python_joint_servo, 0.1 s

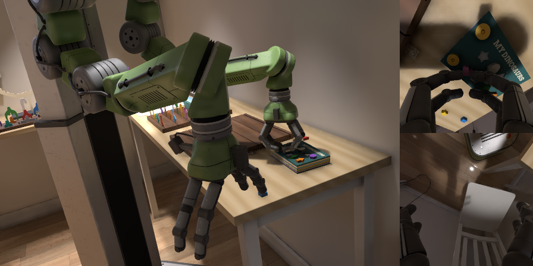R joints 27 -31 87 49 131 133 31, 415 -368 120, 0 0 -100, 29 96 0, 126, tips 19 -94 133, 18 94 134, -18 95 134, -18 -94 134. L joints -7 -26 60 62 46 -119 -140, 435 130 17, -1 -10 -99, 99 -12 0, 10, tips 19 13 130, 18 -13 131, -18 -13 130, -18 13 131. Torso joints 732. Base. Camera 593 -839 454, -36 87 -34, 93 33 -16
right.servo_j([0.471, -0.548, 1.513, 0.862, 2.291, 2.314, 0.543])
right.gripper.move(0.126)
right.move_thumb(0.019, -0.094, 0.133)
right.move_index(0.018, 0.094, 0.134)
right.move_middle(-0.018, 0.095, 0.134)
right.move_ring(-0.018, -0.094, 0.134)
left.servo_j([-0.114, -0.451, 1.047, 1.089, 0.808, -2.072, -2.436])
left.gripper.move(0.010)
left.move_thumb(0.019, 0.013, 0.130)
left.move_index(0.018, -0.013, 0.131)
left.move_middle(-0.018, -0.013, 0.130)
left.move_ring(-0.018, 0.013, 0.131)
torso.move(0.732)
base.move(0.000, 0.000, 0.000)

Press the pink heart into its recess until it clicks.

right.move_middle(-0.018, 0.094, 0.134)
right.move_ring(-0.018, -0.094, 0.133)
left.servo_j([-0.115, -0.446, 1.039, 1.087, 0.802, -2.062, -2.442])
left.gripper.move(0.003)
left.move_thumb(0.019, 0.010, 0.130)
left.move_index(0.018, -0.008, 0.131)
left.move_middle(-0.018, -0.008, 0.130)
left.move_ring(-0.018, 0.008, 0.131)
